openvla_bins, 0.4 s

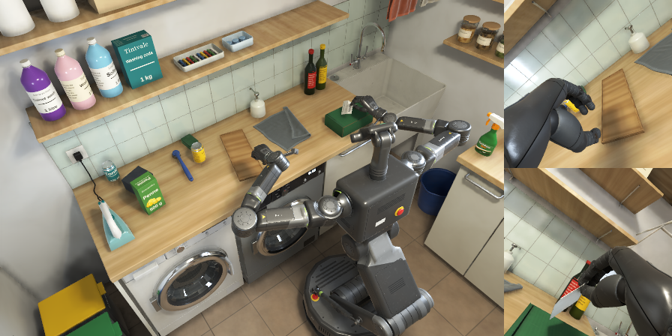R 542 -337 1959, -52 -10 85, -38 -86 -34, 0, tips 15 45 123, 23 53 125, 6 52 124, -10 43 56, -22 42 51. L 46 -44 1726, -14 38 91, 48 83 -27, 30, tips 15 -24 124, 24 -69 125, 6 -69 125, -10 -40 66, -21 -39 60. Base. Camera 1401, -8 -69 -72

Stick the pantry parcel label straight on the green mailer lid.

128 128 127 128 128 128 0 128 128 128 128 128 128 128 128 128 128 128 128 128 128 128 128 128 127 128 128 128 80 128 128 128 128 128 128 128 128 128 128 128 128 128 128 128 121 87 119
